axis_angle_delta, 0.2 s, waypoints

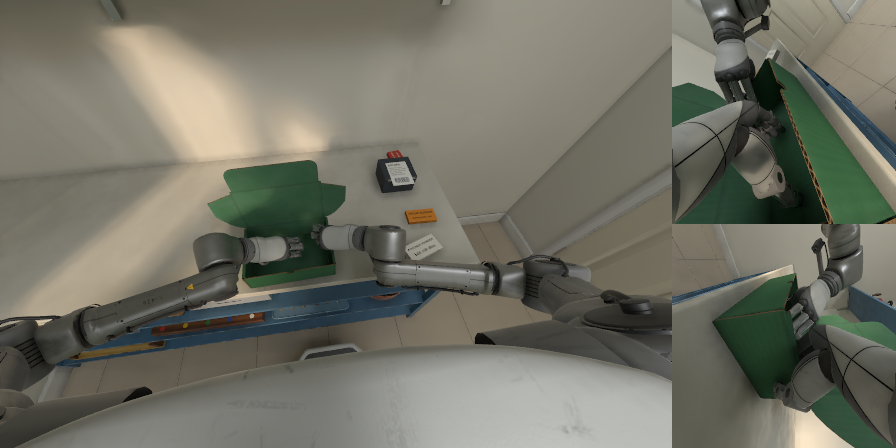R 500 -37 852, 69 14 -71, -4 99 16, 9, tips 16 36 131, 24 59 132, 6 62 132, -11 65 131. L 464 111 817, 35 -1 -94, -10 99 -5, 92, tips 10 5 133, 23 -103 135, 7 -104 135, -11 -105 131. Base. Head -8 56. Camera 120 -12 1479, 55 -8 -83, -14 -99 0

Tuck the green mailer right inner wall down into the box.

right position: 0.2 0.3 -0.7; rotation: -0.91 -0.41 -0.09 3.5; gripper: 0.0; thumb: 0.1 1.9 -0.6; index: -0.1 -0.7 -0.3; middle: 0.0 -0.3 0.0; ring: 0.0 -0.2 0.0
left position: 0.1 0.2 -1.1; rotation: 0.54 0.59 0.60 0.9; gripper: 8.9; thumb: 0.0 -0.3 0.1; index: 0.1 -0.1 0.0; middle: 0.0 0.0 0.0; ring: 0.0 0.0 0.0
base: 0.0 0.0 0.0
head: 0.0 -0.2
